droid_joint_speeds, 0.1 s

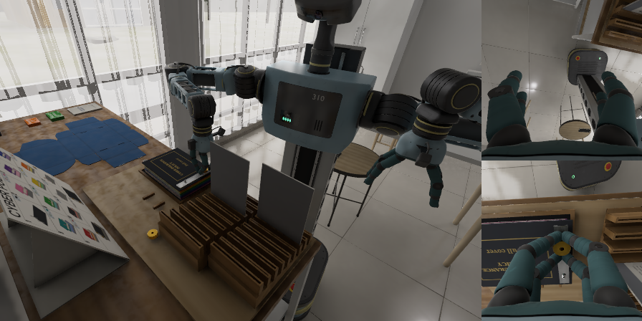R joints 74 80 -78 142 -95 89 164, 314 -248 83, 0 0 -100, 22 98 0, 0, tips 19 -6 131, 19 7 131, -19 6 132, -19 -6 131. L joints 128 92 -95 141 -64 111 -36, 273 299 233, 0 0 -100, 0 -100 0, 112, tips 19 66 131, 19 -66 131, -19 -66 131, -19 66 131. Torso joints 636. Base. Camera 854 209 576, -72 -42 -55, -53 85 5

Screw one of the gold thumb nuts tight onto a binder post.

[0.00, 0.00, 0.00, 0.00, 0.00, 0.00, 0.00, 1.00, 0.000, 0.000, 0.000, 0.000, 0.000, 0.000, 0.000, 0.000, 0.000, 0.000, 0.000, 0.000, 0.00, 0.00, 0.00, 0.00, 0.00, 0.00, 0.00, 0.00, 0.000, 0.000, 0.000, 0.000, 0.000, 0.000, 0.000, 0.000, 0.000, 0.000, 0.000, 0.000, 0.000, 0.000, 0.000, 0.00]
